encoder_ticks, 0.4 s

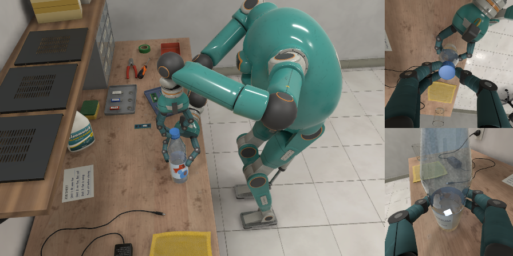R joints 83 -6 -57 74 24 -43 116, 449 385 99, 36 83 -43, 92 -40 1, 56, tips 0 -40 146, 12 33 147, -12 34 147. L joints 103 97 -63 104 -73 100 -140, 448 386 232, 0 0 -100, -100 -9 0, 21, tips 0 18 145, 12 -20 146, -12 -21 146. Torso joints 416. Camera 446 1161 965, -5 -73 -68, -100 8 -2
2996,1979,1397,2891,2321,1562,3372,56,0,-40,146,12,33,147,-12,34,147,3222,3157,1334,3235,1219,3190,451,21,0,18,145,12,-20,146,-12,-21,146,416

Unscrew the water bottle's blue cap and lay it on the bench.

2996,1979,1397,2892,2321,1562,3372,39,0,-28,144,12,26,145,-12,25,145,3222,3157,1334,3235,1219,3190,451,7,0,-12,129,12,5,135,-12,4,136,416
